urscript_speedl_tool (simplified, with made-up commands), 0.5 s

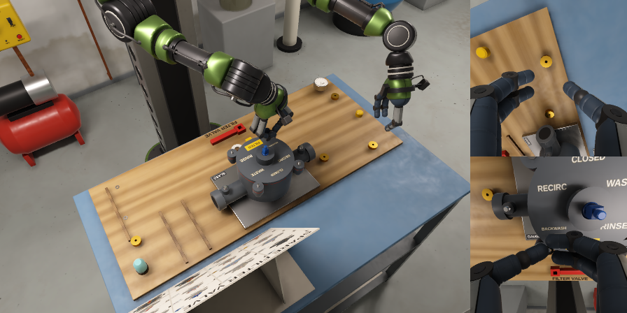R 69 732 638, 8 100 -1, -84 6 -54, 0, tips 0 -9 129, 12 5 130, -12 10 131. L 393 758 700, 0 100 0, 12 0 -99, 36, tips 0 27 146, 12 -26 146, -12 -25 146. Base. Camera 903, -4 79 61, 100 5 0

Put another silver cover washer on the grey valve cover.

right: speedl(in_tool([0.000, -0.015, 0.027, 0.01, -0.01, -0.08]), a=5)
right: rq_move(255)
right: set_thumb([0.000, 0.000, 0.000])
right: set_index([0.000, 0.000, 0.000])
right: set_middle([0.000, 0.000, 0.000])
left: speedl(in_tool([0.000, 0.000, 0.000, 0.00, 0.00, 0.00]), a=5)
left: rq_move(182)
left: set_thumb([0.000, 0.000, 0.000])
left: set_index([0.000, 0.000, 0.000])
left: set_middle([0.000, 0.000, 0.000])
set_base([0.000, 0.000, 0.000])
